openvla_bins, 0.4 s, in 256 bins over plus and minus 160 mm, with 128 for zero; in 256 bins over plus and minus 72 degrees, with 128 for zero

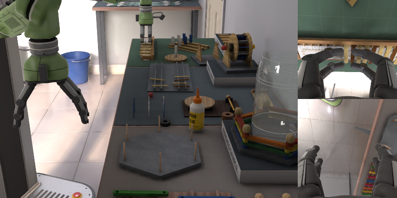R -218 40 877, 1 92 38, 99 -5 10, 126, tips 18 -74 147, 18 74 147, -18 74 147, -18 -74 147. L -13 -278 1900, 1 92 38, -1 38 -92, 15, tips 18 16 131, 18 -16 131, -18 -14 131, -18 16 131. Base. Camera 503, -1 -92 -39

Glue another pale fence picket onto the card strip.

128 128 128 128 128 128 255 128 128 128 128 128 128 128 128 128 128 128 128 131 131 68 129 153 138 27 128 127 128 128 128 128 128 128 128 128 127 128 128 128 128
